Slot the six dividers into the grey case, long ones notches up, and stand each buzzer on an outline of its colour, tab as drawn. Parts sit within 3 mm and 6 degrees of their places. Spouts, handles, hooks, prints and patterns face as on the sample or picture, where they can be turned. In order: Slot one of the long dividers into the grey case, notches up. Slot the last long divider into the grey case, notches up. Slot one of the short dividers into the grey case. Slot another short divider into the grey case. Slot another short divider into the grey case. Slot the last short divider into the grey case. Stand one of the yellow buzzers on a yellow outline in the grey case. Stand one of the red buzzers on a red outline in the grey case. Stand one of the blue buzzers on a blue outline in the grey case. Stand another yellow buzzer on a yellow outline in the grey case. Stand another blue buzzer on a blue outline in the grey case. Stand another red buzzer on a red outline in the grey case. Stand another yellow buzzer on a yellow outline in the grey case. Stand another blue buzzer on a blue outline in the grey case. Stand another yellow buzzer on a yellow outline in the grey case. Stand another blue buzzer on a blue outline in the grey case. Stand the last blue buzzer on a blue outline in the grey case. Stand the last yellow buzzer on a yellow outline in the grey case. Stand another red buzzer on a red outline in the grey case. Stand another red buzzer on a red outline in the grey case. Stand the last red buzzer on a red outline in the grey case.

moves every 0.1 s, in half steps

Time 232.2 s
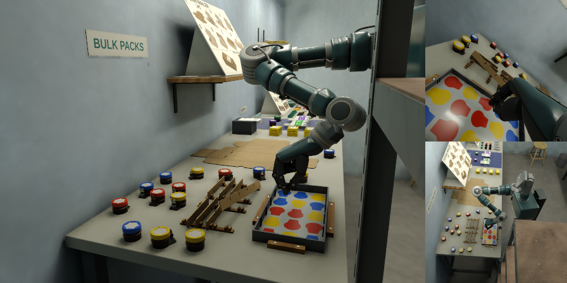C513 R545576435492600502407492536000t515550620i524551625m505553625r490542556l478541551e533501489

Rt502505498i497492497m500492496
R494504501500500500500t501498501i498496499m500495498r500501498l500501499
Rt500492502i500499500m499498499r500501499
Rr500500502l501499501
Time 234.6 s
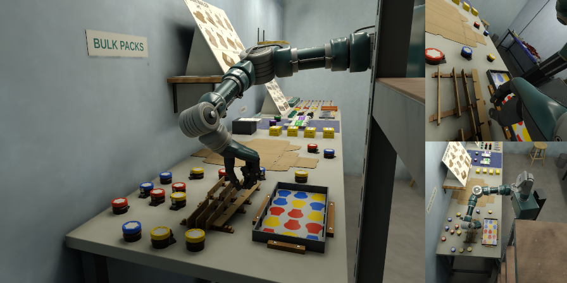C513 R516577446509600504593491534010t515534624i524559625m506559625r490540566l478539560e533501492

R470498511499582503500
R471500513500580500500
R474504512500570500500
R479508507500554500500
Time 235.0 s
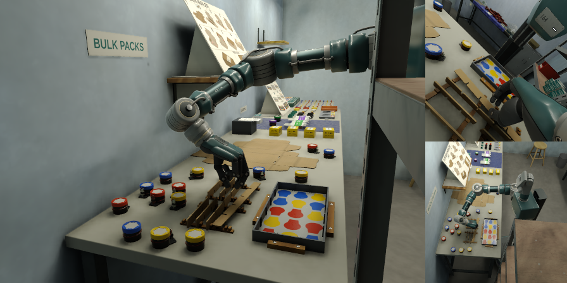C513 R509577449509600499597491479010t515534624i524559625m506559625r490540566l478539560e537503500

R489510505500534500500
R496510500
R501506497499504503500
hold
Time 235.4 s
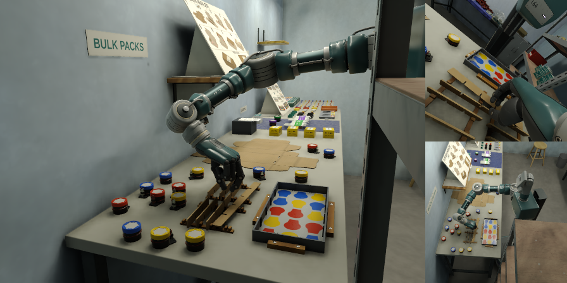C513 R507579449509600497593491464010t515534624i524559625m506559625r490540566l478539560e538505503

hold
hold
R500508496
R499516494
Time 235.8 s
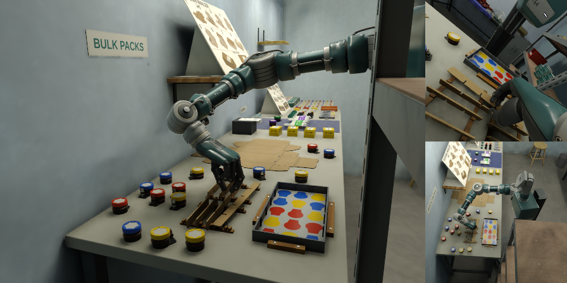C513 R507580449508600497593491464010t515534624i524559625m506559625r490540566l478539560e538505503

R499520492
R498520490
R499518492
R500516496
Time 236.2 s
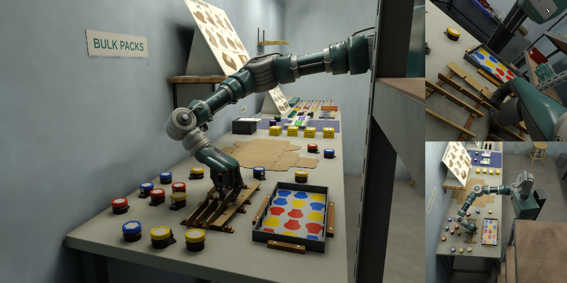C513 R507584448508600497593491464010t515534624i524559625m506559625r490540566l478539560e537508500

R502512499
R502508499t500501500i500498500m500498500
Rt500503500i500496500m500496500
Rm500496500
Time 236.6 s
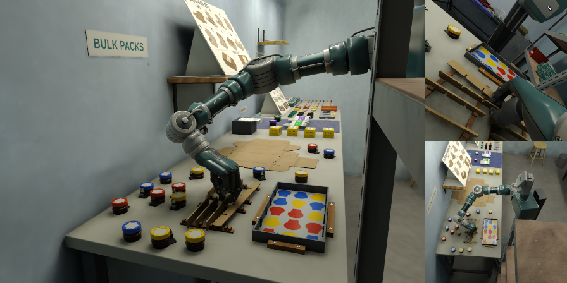C513 R507586448508600497593491464006t515536624i524556625m506557625r490540566l478539560e537509500

R502498499500498500500t500503500i500496500m500495500
Rt500503500i500496500m500495500
Ri500496500m500495500
Rt500501500i499499500m500499500
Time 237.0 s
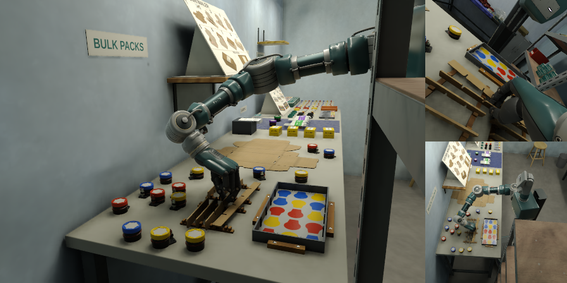C513 R507585448508600497593491464000t515537624i524553626m506552626r490540566l478539560e537509500

Rt501508498i499498499m500498498r500501499l500500498
Rt501515494i498495497m499495496r500500497l501500497
Rt502516494i498493497m499493496
R503500497t501516494i498492497m499492496r500500497l501501497
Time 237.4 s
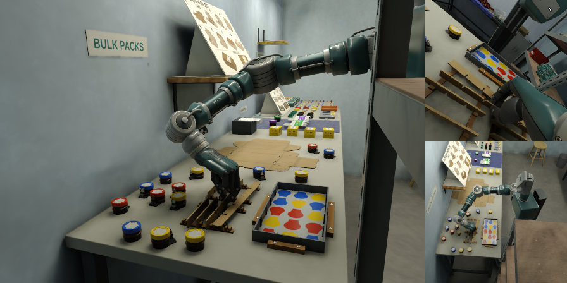C513 R506585448508600497593491464000t515540623i523553625m506553625r490540563l479539557e537509500

Rt502514494r500500497
R504500498l500500498
R504500498r500500497l500500498
hold
Rr500500497l500501498
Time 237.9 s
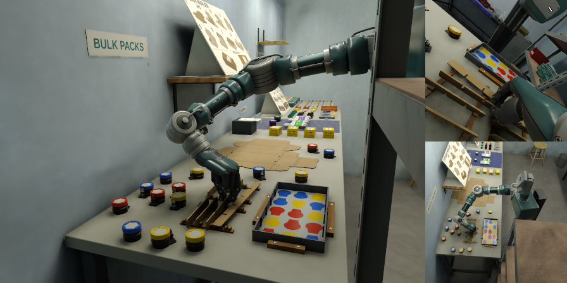C513 R507586448508600497593491464000t515539623i523552625m505552625r491540559l479540553e537509500

hold
R502494499
R502488499t501515495r499501499l500501498
R503472497
R503450497
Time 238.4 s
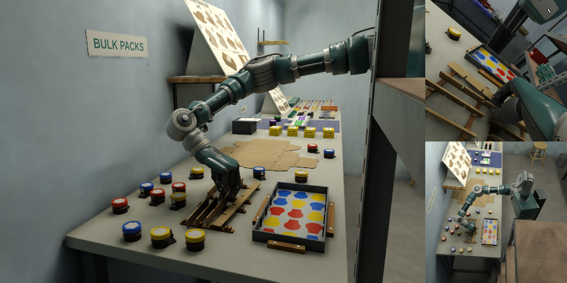C513 R507583448508600497593491465000t515539624i523552625m505552625r490541557l478541551e537508500

R515444493r500501499
R535452484
R564472476e511476528
R592486465r500502499
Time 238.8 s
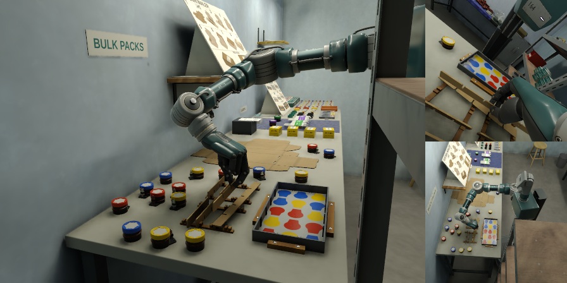C513 R514574445508600497593491465000t515540624i523552625m505552625r490541556l478541551e539501506

R611496459
R618500455
R620500455499502498500
R618500455
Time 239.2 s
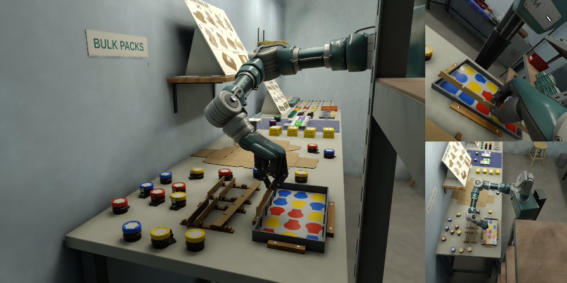C513 R537573437508600497593492464000t515540624i523552625m505552625r490543556l478541551e542500511

R601506461
R576516470
R548518480e497508493
R523516492
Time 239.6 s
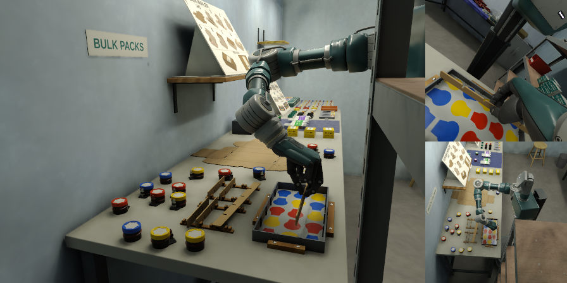C513 R553575431509600497593491464000t515540624i523553625m505552625r490543556l478541551e542502511

R505510498
hold
R501500497
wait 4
R500500500
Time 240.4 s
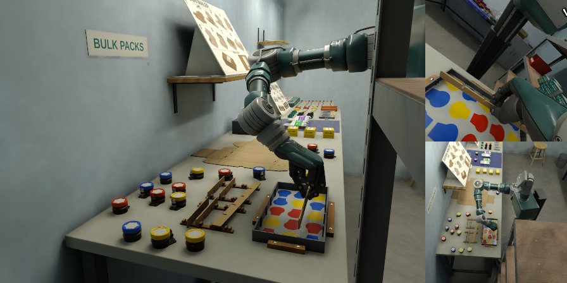C513 R555577431509600497593491464000t515540624i523553625m505552625r490543556l478541551e542502511

hold
hold
hold
R501502497
R501506497503498501500
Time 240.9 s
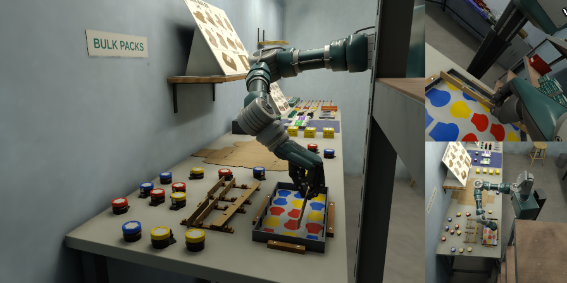C513 R554578431509600497593491464000t515540624i523553625m505552625r490543556l478541551e542502511

R501510497
R501510497502498499500
hold
R504504498
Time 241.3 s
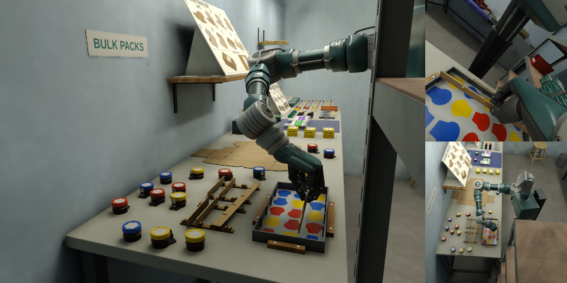C513 R554579431509600498593491465000t515540624i523553625m505552625r490543556l478541551e541503510

hold
hold
hold
R499500498
R499500498502498499500
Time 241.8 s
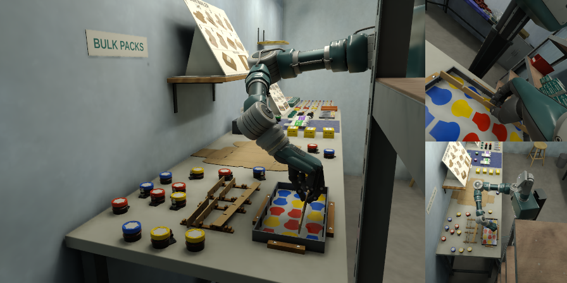C513 R554580431509600498593491465000t515540624i523553625m505552625r490543556l478541551e541504510

R501504497
R501508497
R502512499
R502512499
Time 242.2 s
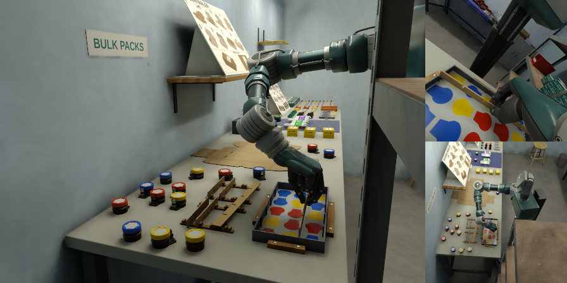C513 R554581431510600499593491466000t515540624i523552625m505552625r490543556l478541551e541504509

R501512497
R501510497
R501510497
R502512499
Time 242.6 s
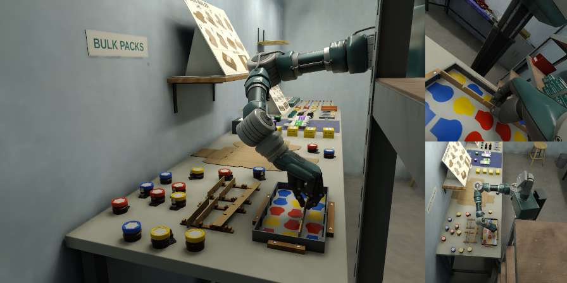C513 R554584431510600499593491466000t515540624i523553625m505552625r490543556l478541551e541506508

R504512498
R504512498t500515494m500493497
R501510497
hold
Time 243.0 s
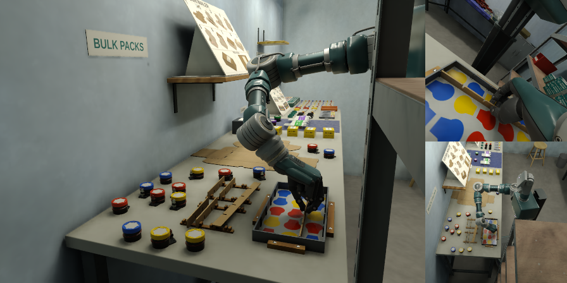C513 R554586431510600499593491466000t515540624i523553625m506552625r490543556l478541551e541507508

R502502499
R502502499
hold
Rt500511496i499494498m500495498
Rt500504499i500498499m500498499
R502502499500498500500t500499500i500501500m500501500
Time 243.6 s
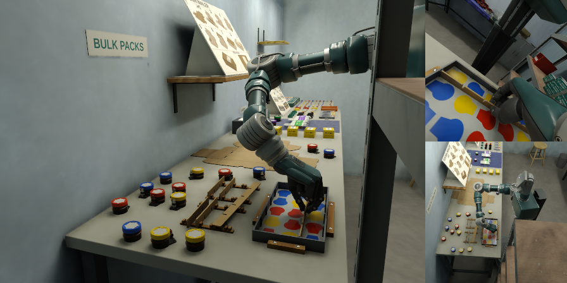C513 R554586431510600499593491466000t515539624i524553625m506553625r490543556l478541551e541507508

Rt500499500
R502502499500500500500t500498500i500502500m500502500
Rt500498500i500502500m500503500
R502500499t500496500i500504500m500505500
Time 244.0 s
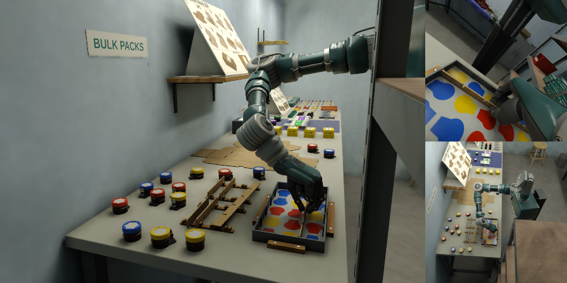C513 R554586431510600499594490466003t515537624i523555625m506555625r490543556l478541551e541508508

R501490497i500504500
R501478497t500498500i500504500m500504500r500499502l501498503
R501460497r500498506l500498505
R502450499t500499500r500498505l500499504
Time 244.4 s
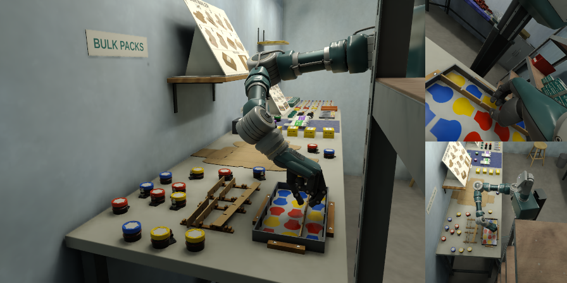C513 R554582431510600499594490466011t514534624i523559625m506560625r490542558l479540553e541505509

R502458499r500497504l500499503
R502478499502502499500r500498503l500501503
R503492497r500499503
Rr500500502l500500503
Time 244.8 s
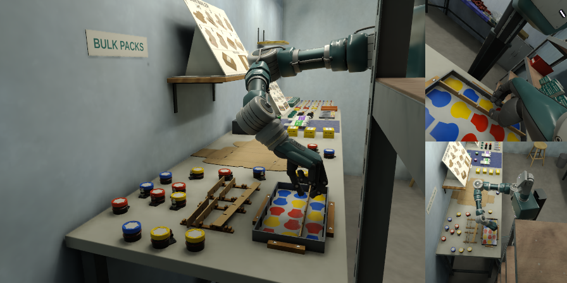C513 R554576431510599499593490465012t515533624i523560625m506560625r490539564l478540558e541502510

Rr500500502
Rr500500502
Ri500501500r500501501
Rt500495502i500507502m500497498
Rt500482503i499522503m499487485
Rt500466502i495535501m499482467l501500500
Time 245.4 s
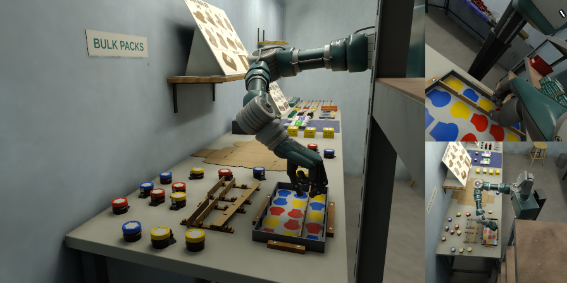C513 R554576431510599499593490465016t514531625i523564626m506559624r490540565l478539559e541502510

Rt501461498i496537497m500488458r500500501
Rt501471496i493525495m501497467
Rm501501482
Rt500494498m501500493
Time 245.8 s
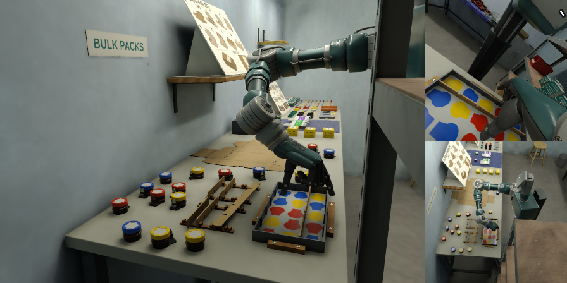C513 R554576431510599499593490465067t515491624i517603625m506544579r490540566l479539559e541502510

Rm500500497
hold
R502498499t500507501i500491502
R502492499t500513502i500485502
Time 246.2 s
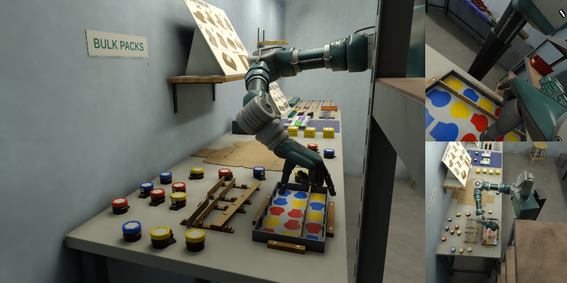C513 R554576431510599499593490465070t515489623i515604624m506544574r490540566l479539559e541502510

R501484497t500515500i500483496
R499474498501498502500t500513495i500487492
R497470499501492502500t500511489i500489484
R492478501500476500500t501512484i501489487
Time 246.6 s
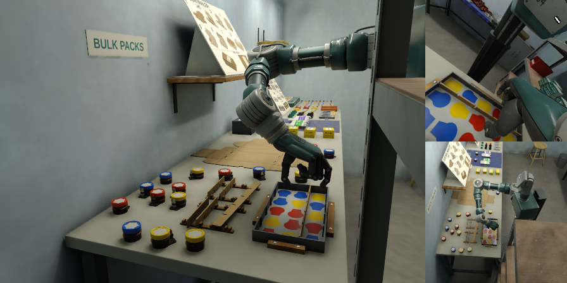C513 R554571431509600500594491467041t515508620i516583617m506544574r490540566l479539559e541499510

R485490505500460500500t501510487i501490491
R477496508500446500500t500508492i500497497
R475498509500438500500t500503497i500498499
R474500510502434499500t500504499i500498500
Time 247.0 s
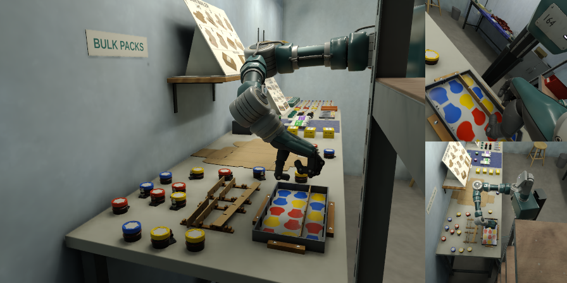C513 R550570433509600502600491497027t516518607i516575608m506544574r490540566l479539559e537498501

R474500510502432499500t500502499i500497499
R472500511500432500500t500505499i501495498m500500498r500500498l500500499
R474500510500432500500t500501500i500499500m501500500r499500500l500500501
R474500510501432502500t500502500i500497500m500500499r500500499l500500499e487480456
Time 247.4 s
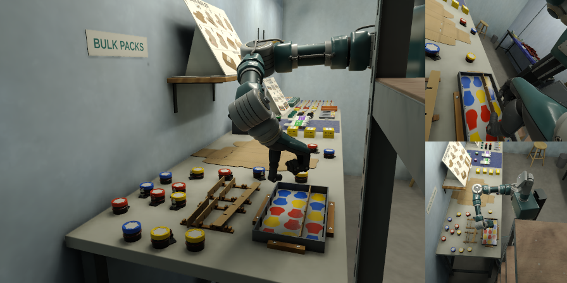C513 R544570435508600506589490544021t516521606i517571606m506544574r490540565l479539559e533497491

R474498510501432502500t500499500i499502501m500500501r500500501l500500501
R473498512501432502500t501500500i500501500
R473498512502432499500
R474500512502432499500i500501500
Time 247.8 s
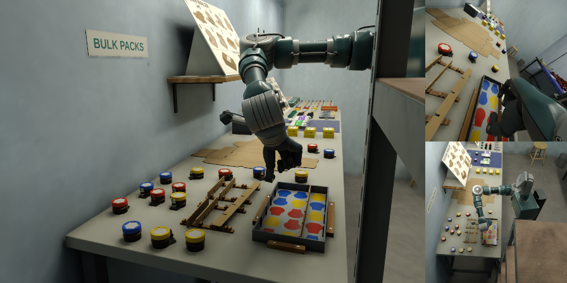C513 R537570439503600509552491585021t517522606i517572607m506544574r490540566l479539560e531493484

R474500510500432500500
R474500510500432500500
R474498512500432500500
R473498512501432502500
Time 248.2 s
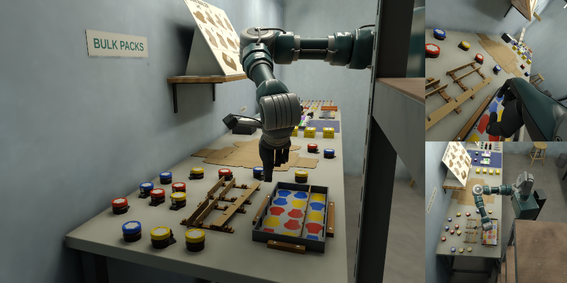C513 R531570441499600509505491599021t517522606i517572607m506544574r490540566l479539560e531489482

R473498512501432502500
R474500512500432500500
R474500512500434500500
R473500512500434500500e512462526
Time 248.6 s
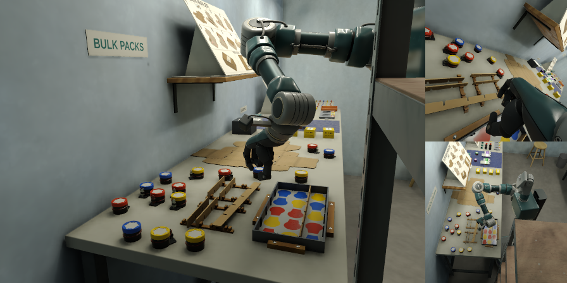C513 R525570444495600508457491590021t517522606i517572607m506544574r490540566l479539560e533483486

R473504512500432500500e514478542
R473520512500432500500e516504559
R475538513501436502500e514516555
R481550511501448502500
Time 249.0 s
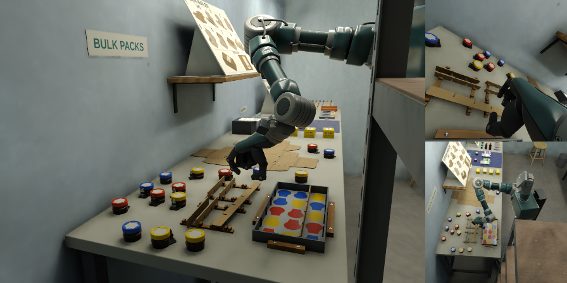C513 R518574447492600505420491560021t517522606i517572607m506544574r490540566l479539560e535481496

R486556504500462500500
R494544501500480500500
R498524501501492502500
R500510500
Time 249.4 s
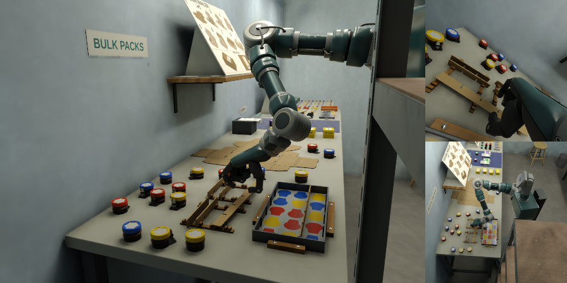C513 R516583448491600504411490544021t517522606i517572607m506544574r490540566l479539560e536485498

hold
R501500497
hold
hold
R502506499499500498500
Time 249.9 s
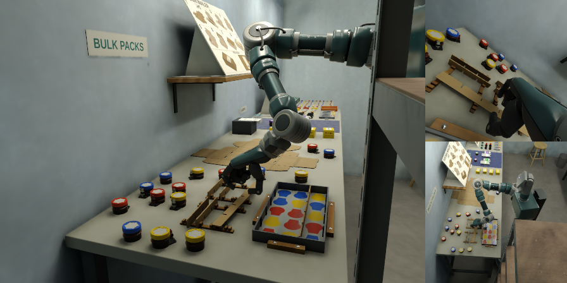C513 R516584448491600504411490544021t517522606i517572607m506544574r490540566l479539560e535486498

R500514500
R496518500498502496500e501518508
R496518500498502496500e504526514
R498518501498502496500e505526515
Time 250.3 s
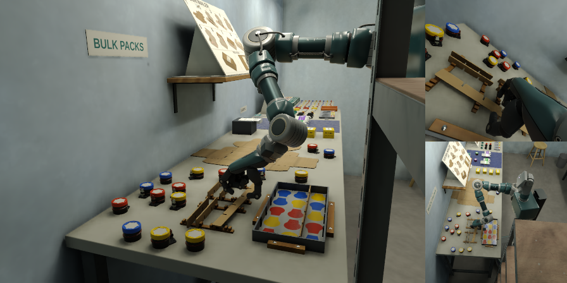C513 R515588449494600502411493545021t517522606i517572607m506544574r490540566l479539560e536489499

R500516500e504526514
R501514497e502520510
R501512497
R501510497
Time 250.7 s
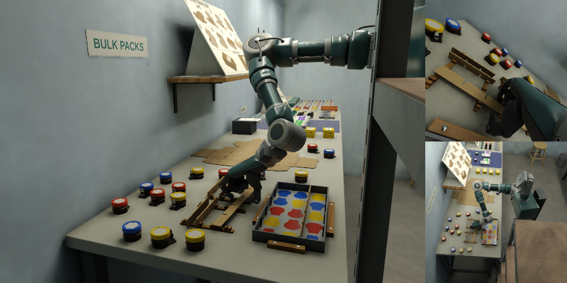C513 R515591448494600502411494545021t517522606i517572607m506544574r490540566l479539560e536493501

R501506497
hold
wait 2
Rt500505500i500495500
hold
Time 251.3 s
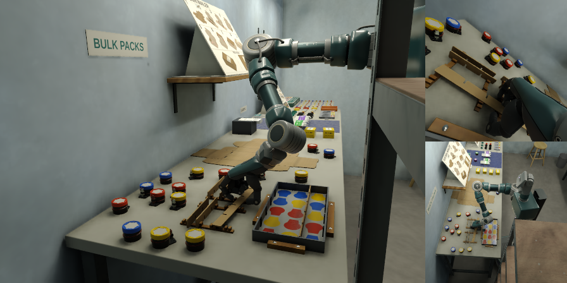C513 R515591448494600502411494545020t517522606i517571607m506544574r490540566l479539560e536494500

hold
Rt500502500i500495500
Rt500501500
Rt500501500i500495500
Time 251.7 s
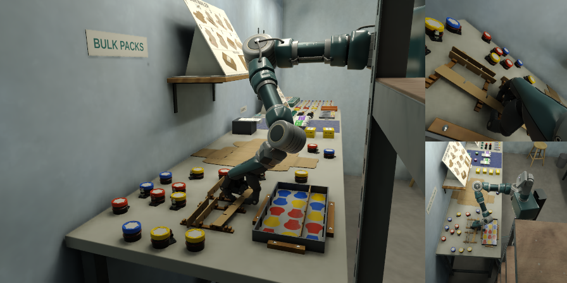C513 R515591448494600502411494545013t517527606i517565608m506544574r490540566l479539560e536494500

Rt500503500i500495500
Rt500504500i500495500
Rt500504500i500495500
Rt500501499i500498499r500500499l500500499
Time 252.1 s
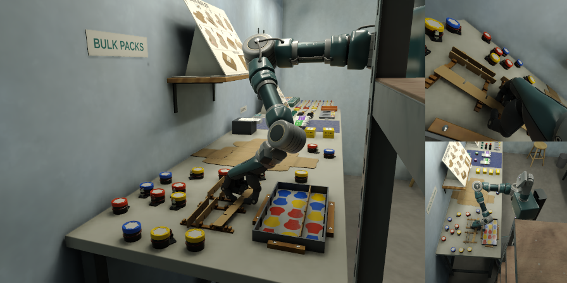C513 R515591448494600502411494545009t517529607i518562609m506544574r490540566l479539560e536494500

Rt501502498i501496497m500500497r500500497l500500497
Rl501500497
R502500499t501504499i501495498m500500497r500500497
Rt500504499m500500497r500500497l501501498
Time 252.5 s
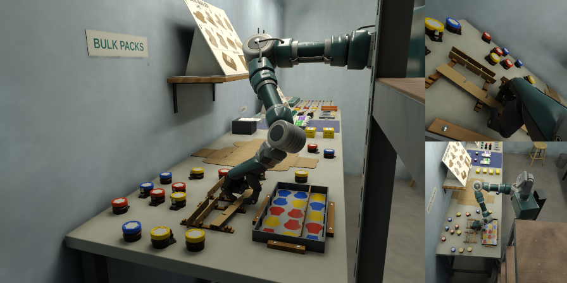C513 R515591448494600502411494545009t518530606i518562608m506544571r490540563l479539557e536494500

hold
Rm500500497r500500497l500500498
Rm500500497r500500497l500500498
hold
Rm500500497r500501498l500501498
